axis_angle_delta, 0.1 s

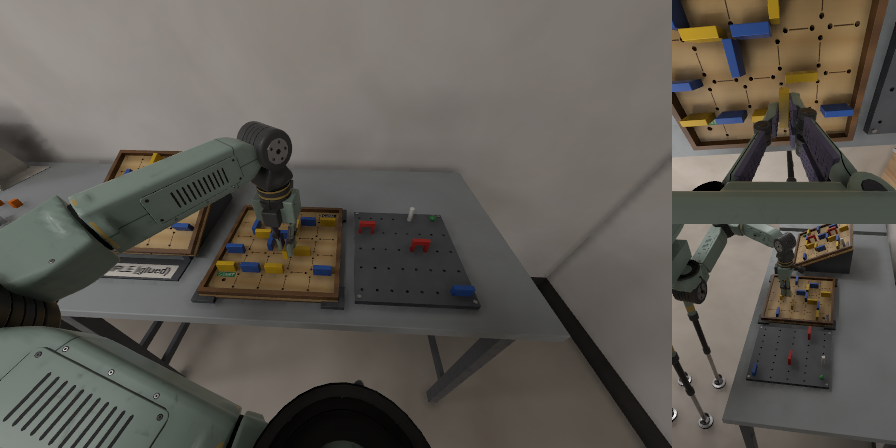R 614 145 86, 0 -1 -100, -8 -100 1, 11. Base. Camera 240 5 495, 74 4 -67, 6 -100 0

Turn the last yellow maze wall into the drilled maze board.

position: 0.0 0.3 -1.1; rotation: 0.13 0.00 0.99 4.2; gripper: 0.0
base: 0.0 0.0 0.0
